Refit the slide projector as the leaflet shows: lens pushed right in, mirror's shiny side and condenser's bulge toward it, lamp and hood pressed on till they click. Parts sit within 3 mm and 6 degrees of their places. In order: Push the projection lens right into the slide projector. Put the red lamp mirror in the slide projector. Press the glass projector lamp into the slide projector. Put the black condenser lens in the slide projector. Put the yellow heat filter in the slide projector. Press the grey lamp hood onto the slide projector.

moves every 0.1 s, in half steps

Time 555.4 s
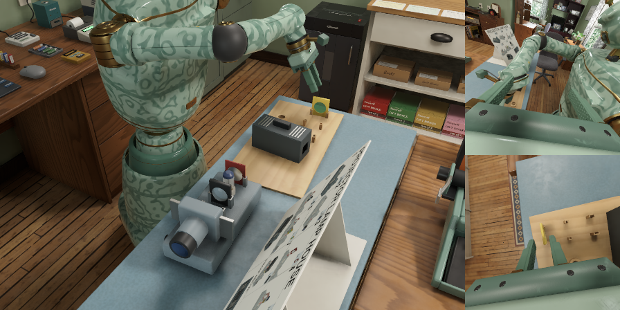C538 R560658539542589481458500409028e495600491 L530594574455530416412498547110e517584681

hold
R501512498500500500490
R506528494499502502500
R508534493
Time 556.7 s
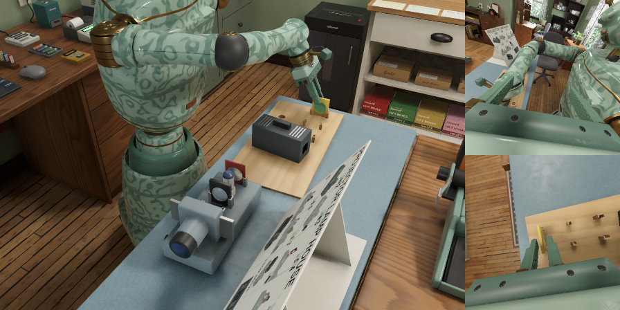C538 R562668537541589480458499409018e496606492 L530594574455530416412498547110e517584681

hold
hold
R500492500
R500478500
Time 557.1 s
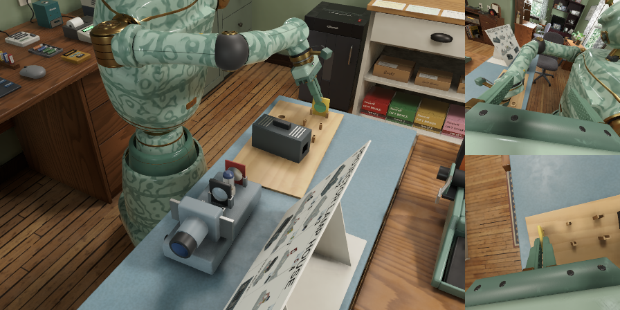C538 R563667537541589480458499409004e496606492 L530594574455530416412498547110e517584681

R497466501
R497460501
R493452492
R486440479
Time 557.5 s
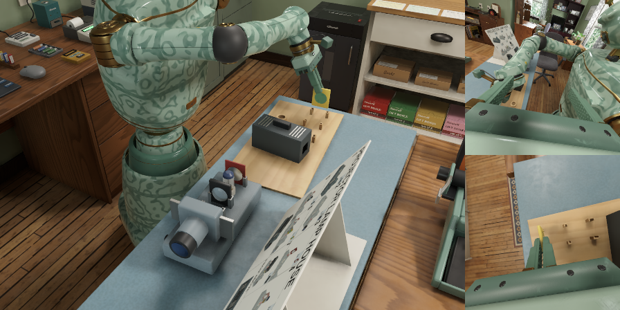C538 R561658536541589480458499409004e495601491 L530594574455530416412498547110e517584681

R471432457
R453432431
R440442413
R433452402
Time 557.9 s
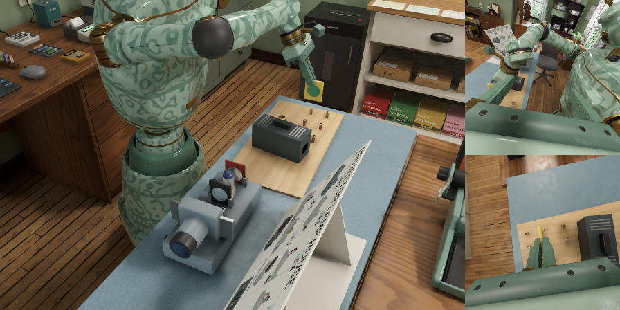C538 R553645523542589480458500409004e487591476 L530594574455530416412498547110e517584681

R429462396
R427468392
R425474391
R425478391
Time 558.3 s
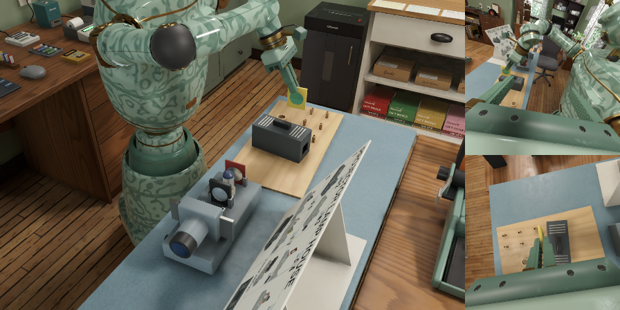C538 R536638497542589481458500409004e469587455 L530594574455530416412498547110e517584681

R426482389
R426484389
R423484390
R423484390498500499500
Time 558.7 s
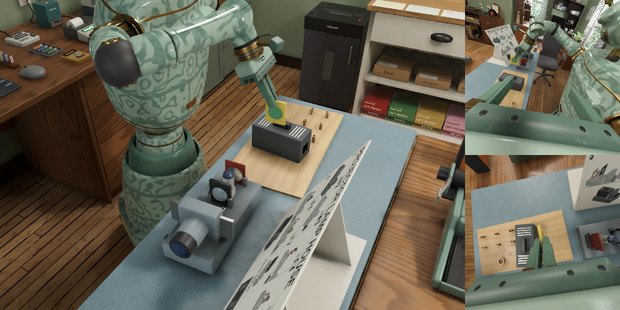C538 R520634474542589481458500409004e444589441 L530594574455530416412498547110e517584681

R424484388
R424486388
R424488388
R424494388
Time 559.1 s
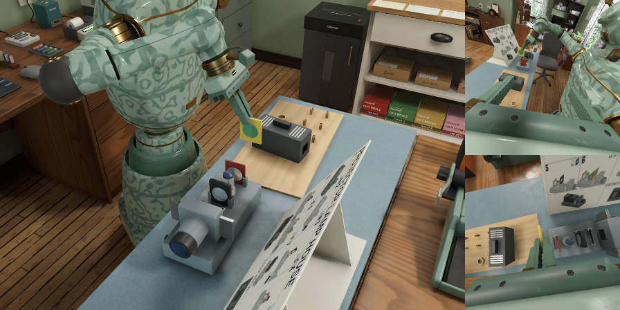C538 R504631450543589481458501409004e417595436 L530594574455530416412498547110e517584681

R424502388
R423510390
R428524397
R437544411
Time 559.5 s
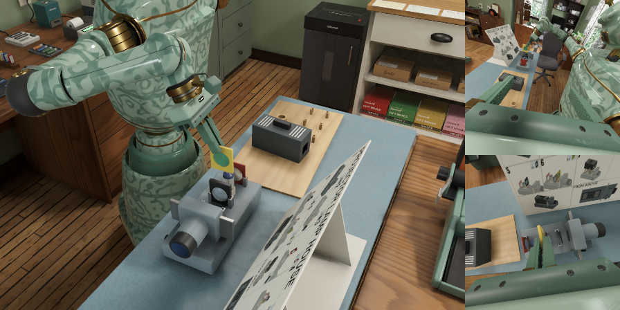C538 R489634428543589482459501409004e398603438 L530594574455530416412498547110e517584681

R456556435498502504500
R476556464
R490548485
R496538495
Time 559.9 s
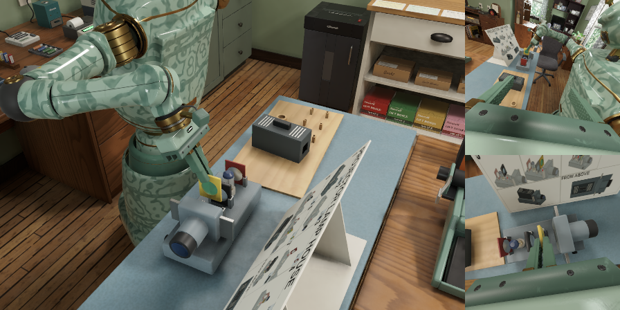C538 R485646421541589481458500409004e391608440 L530594574455530416412498547110e517584681

R497524501
R499510502
hold
hold
R502502501
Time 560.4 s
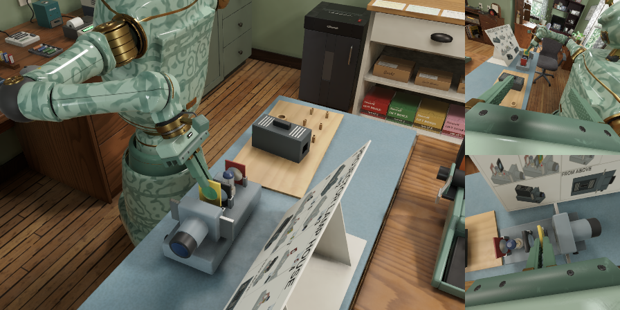C538 R485648421541589481458500409004e391608440 L530594574455530416412498547110e517584681

R506506501
R506510501
R502510501503498499500
R499510502
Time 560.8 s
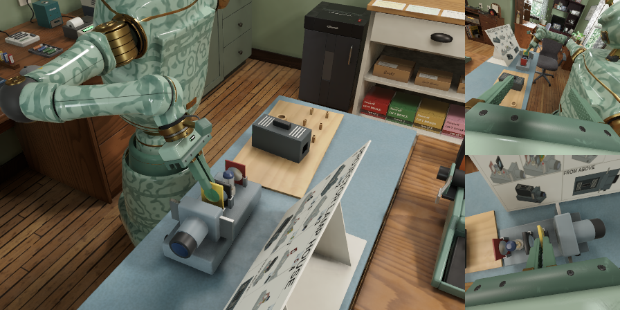C538 R486650421541589482458501409004e392608440 L530594574455530416412498547110e517584681

R499512502500500500500
R500514500
R499520502
R500528500
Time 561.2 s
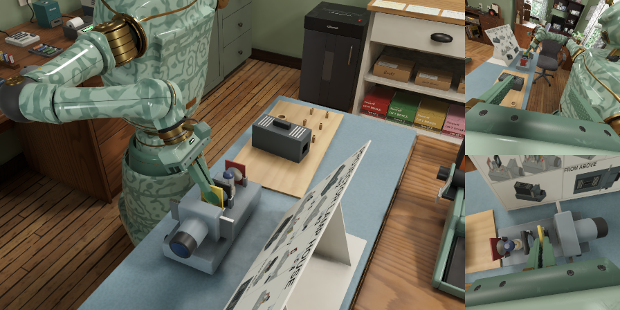C538 R486652421542589481458500409004e391609440 L530594574455530416412498547110e517584681

R500524500
R499520502
R499518502
R500512500
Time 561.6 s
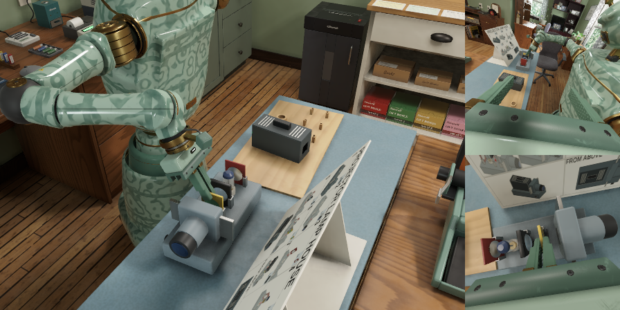C538 R486658421541589481458500409004e391609440 L530594574455530416412498547110e517584681

hold
hold
hold
R499504502500500500525
R499500502
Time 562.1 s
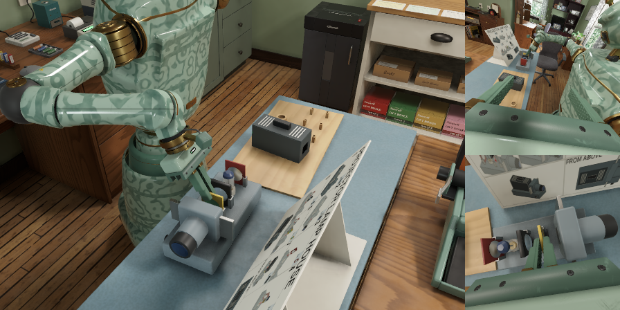C538 R486658421542589481458500409006e391609440 L530594574455530416412498547110e517584681

R500486500
R501466503
R508456518
R519456536
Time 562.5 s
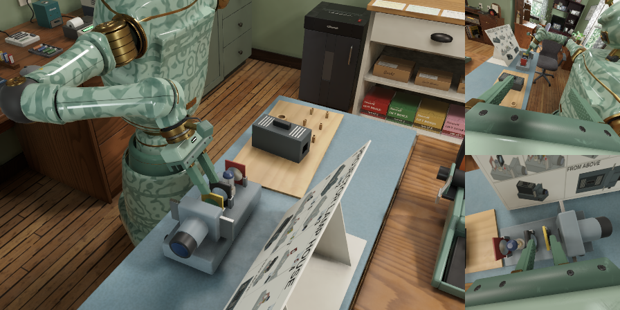C538 R487651424542589481458500409029e392608440 L530594574455530416412498547110e517584681

R535466558502502501500e537478486
R547476578502504501500e553470481
R552484588501506503500
R554490589501506503500
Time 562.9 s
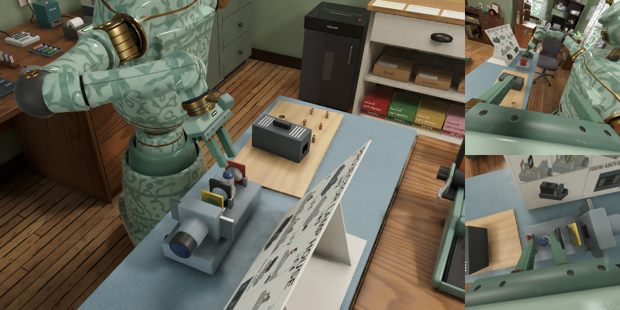C538 R497646440539590480455500411029e402603437 L530594574455530416412498547110e517584681

R553494590502504501500
R551496591502504501500
R552498592502504501500e598470501
R555500591502506501500e599470506
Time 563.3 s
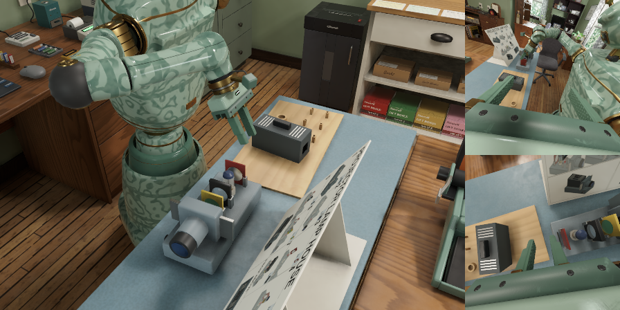C538 R508646460537590479451500413029e422597435 L530594574455530416412498547110e517584681

R553500590502506501500e603474515
R551500591502504501500e602480521
R551502591504504502500e605482532
R552506589504504502500
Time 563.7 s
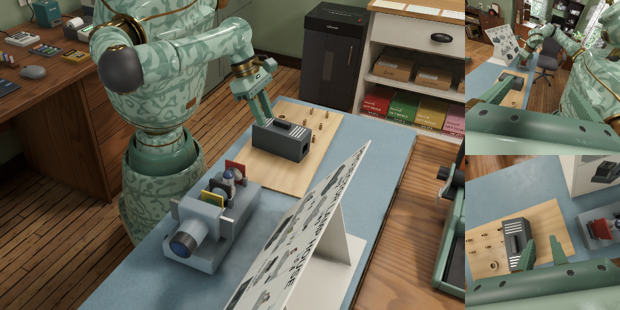C538 R518646477535591478448500415029e445592440 L530594574455530416412498547110e517584681

R547508585502504501500
R540508574
R529510552
R520514534
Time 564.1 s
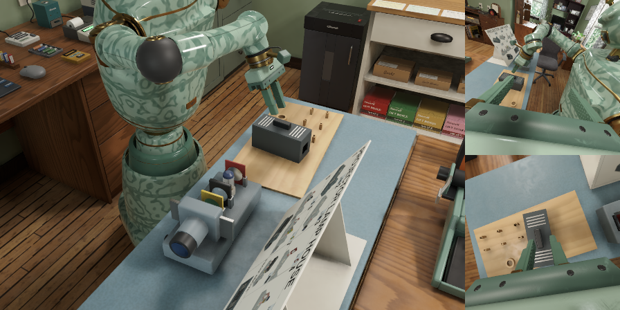C538 R527648492534591478446500416029e462591449 L530594574455530416412498547110e517584681

R509510516
R502502505
hold
R498498499500500500500
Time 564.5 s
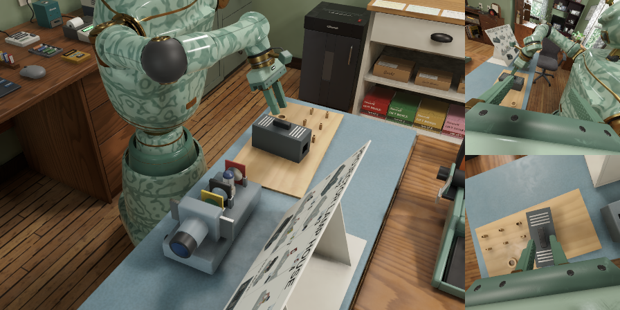C538 R528650495535591478446500416029e464592450 L530594574455530416412498547110e517584681

R500502500
R502516501
R503530499
R504536497
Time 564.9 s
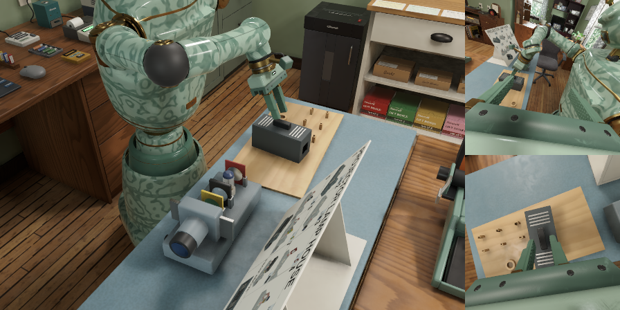C538 R529654494534591478446500416029e465594450 L530594574455530416412498547110e517584681

R505532498
R506530497
R505526496
R502516496
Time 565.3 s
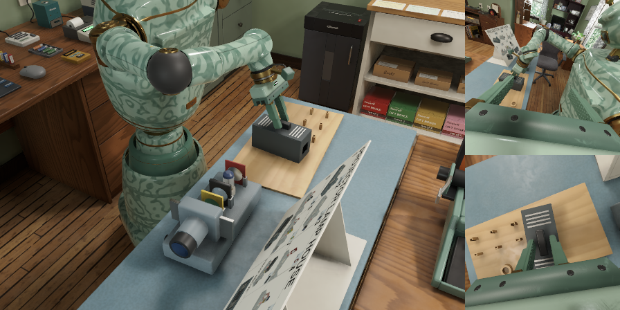C538 R530661494534591478446500416029e466598450 L530594574455530416412498547110e517584681

hold
hold
hold
R499498502500502500471
hold
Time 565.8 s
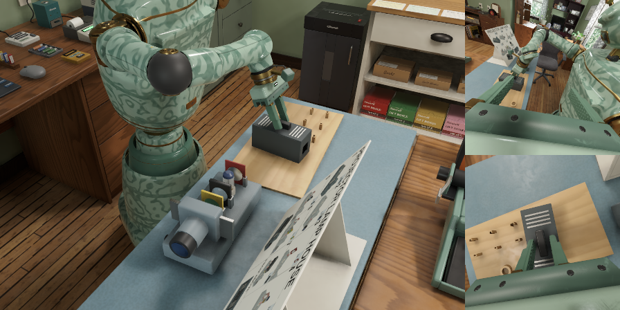C538 R530661494534591478446500416029e466598450 L530594574455530416412498547110e517584681

hold
hold
hold
hold
